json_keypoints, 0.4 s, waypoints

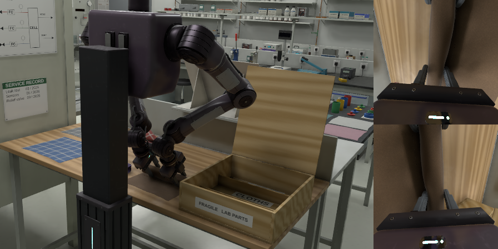R 241 -67 881, 58 0 -81, 81 0 58, 41. L 243 73 881, 58 0 -81, -81 0 -58, 41. Base. Camera -982 -932 1544, 79 55 -28, 58 -81 4
{"right": {"points": [171.1, -67.3, 979.0, 216.1, -67.1, 863.7, 265.6, -67.1, 899.1]}, "left": {"points": [173.5, 73.1, 978.9, 218.6, 73.0, 863.6, 268.1, 72.7, 899.0]}, "base": [0.0, 0.0, 0.000]}

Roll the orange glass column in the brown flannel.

{"right": {"points": [158.7, -66.4, 971.3, 216.8, -66.5, 862.3, 260.3, -66.2, 901.0]}, "left": {"points": [161.8, 73.1, 970.9, 220.0, 73.1, 862.0, 263.8, 73.1, 901.2]}, "base": [-0.1, 0.2, 0.000]}
